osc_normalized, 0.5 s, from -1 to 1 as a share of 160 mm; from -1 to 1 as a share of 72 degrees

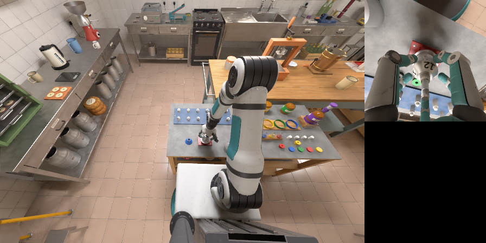R 444 15 84, 0 0 -100, 52 85 0, 64, tips 0 -40 146, 38 -12 146, 24 32 147, -24 32 146, -39 -12 147. Base. Camera 13 189 929, 55 2 -83, 3 -100 0

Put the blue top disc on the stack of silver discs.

[0.000, 0.013, 0.284, 0.000, 0.000, 0.000, 0.16, 0.000, -0.007, 0.000, 0.000, 0.000, 0.000, 0.000, 0.000, 0.000, 0.001, 0.001, 0.000, 0.000, 0.000, 0.000, 0.000, 0.000, 0.000]
